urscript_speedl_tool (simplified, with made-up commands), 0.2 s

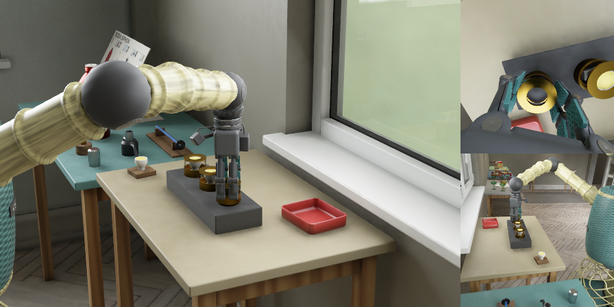R -9 658 1673, 1 100 -1, 9 1 100, 56. Camera 746, 0 32 95, 100 1 0

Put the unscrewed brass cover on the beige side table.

speedl(in_tool([0.003, 0.003, 0.000, 0.00, -0.01, -1.09]), a=5)
rq_move(149)
